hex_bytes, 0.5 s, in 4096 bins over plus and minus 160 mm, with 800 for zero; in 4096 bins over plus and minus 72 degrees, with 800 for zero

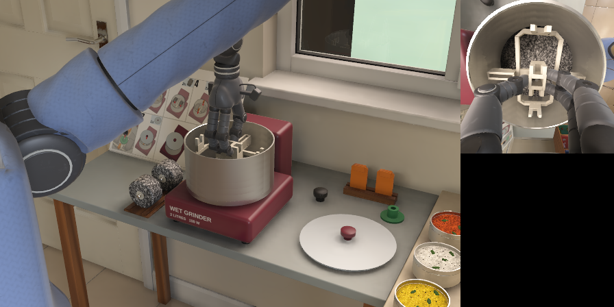R -15 668 1350, 0 100 -1, -49 -1 -87, 26, tips 0 -25 176, 15 24 178, -15 24 178. Base. Camera 867, -1 46 89, 100 2 0

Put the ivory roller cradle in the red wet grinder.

7F87F5879800800800EDE8007F380D80080080080080E802800800800
